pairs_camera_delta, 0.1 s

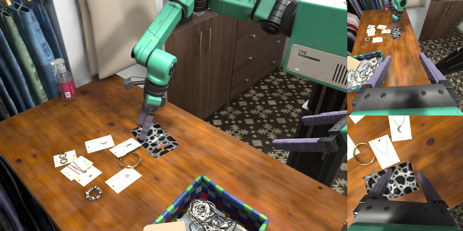R -101 40 921, -31 80 51, -17 -58 80, 72. L 226 31 539, -44 10 90, 78 -46 43, 80. Camera 602, -2 -80 -60

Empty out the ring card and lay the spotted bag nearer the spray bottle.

R: position x=+0 y=+3 z=+2 rotation rx=-0.1 ry=-0.1 rz=+0.0 | L: position x=+0 y=+0 z=+0
